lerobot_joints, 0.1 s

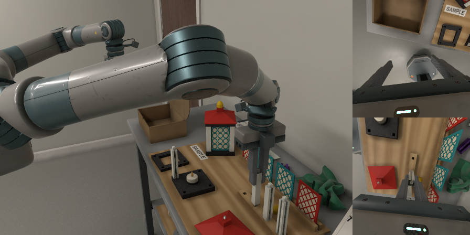R joints -55 125 32 90 -69 63 -49, 600 -508 117, 0 0 -100, 93 -36 0, 17. L joints 96 33 -82 112 -81 99 -100, 538 121 238, 0 0 -100, 0 -100 0, 128. Torso joints 703. Base. Camera -9 -923 633, 57 72 -40, 77 -64 -5
{"right_j1.pos": -55.3, "right_j2.pos": 124.8, "right_j3.pos": 31.6, "right_j4.pos": 90.4, "right_j5.pos": -69.1, "right_j6.pos": 62.7, "right_j7.pos": -48.7, "right_grip.pos": 13, "left_j1.pos": 96.2, "left_j2.pos": 32.8, "left_j3.pos": -82.0, "left_j4.pos": 112.1, "left_j5.pos": -81.0, "left_j6.pos": 98.6, "left_j7.pos": -99.7, "left_grip.pos": 100, "t1.pos": 703.1, "forward.pos": 0.0, "left.pos": 0.0, "turn_left.pos": 0.0}

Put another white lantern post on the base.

{"right_j1.pos": -50.4, "right_j2.pos": 124.8, "right_j3.pos": 30.4, "right_j4.pos": 98.1, "right_j5.pos": -70.5, "right_j6.pos": 63.4, "right_j7.pos": -42.1, "right_grip.pos": 0, "left_j1.pos": 96.2, "left_j2.pos": 32.8, "left_j3.pos": -81.9, "left_j4.pos": 112.2, "left_j5.pos": -81.0, "left_j6.pos": 98.6, "left_j7.pos": -99.7, "left_grip.pos": 100, "t1.pos": 703.1, "forward.pos": 0.0, "left.pos": 0.0, "turn_left.pos": 0.0}
